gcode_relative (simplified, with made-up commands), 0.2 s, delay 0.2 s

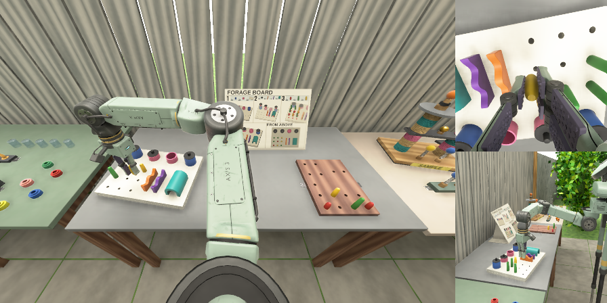R 636 362 99, -1 -1 -100, 34 94 -1, 15. Base. Head 0 42. Camera 239 0 554, 74 0 -67, 0 -100 0

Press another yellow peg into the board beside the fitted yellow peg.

G91 G1 X0.1 Y0.3 Z-2.6 A0.0 B0.0 C0.0 S0.1
